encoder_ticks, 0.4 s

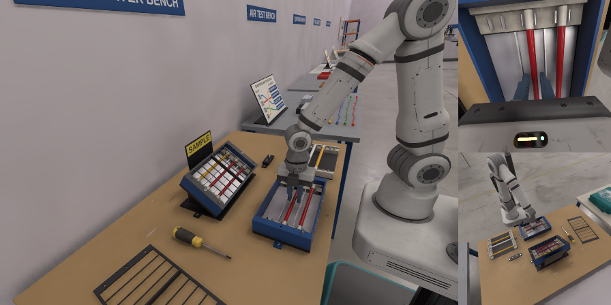R joints -29 11 136 0 34 -66, 361 170 40, -1 0 -100, -100 -9 1, 19. Torso joints 445. Base. Camera 186 752 532, 53 -71 -46, -82 -56 -8
1715,2171,3592,2053,2436,1294,19,445,0,0,2048

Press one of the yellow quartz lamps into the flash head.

1721,2124,3572,2052,2503,1289,26,445,0,0,2048
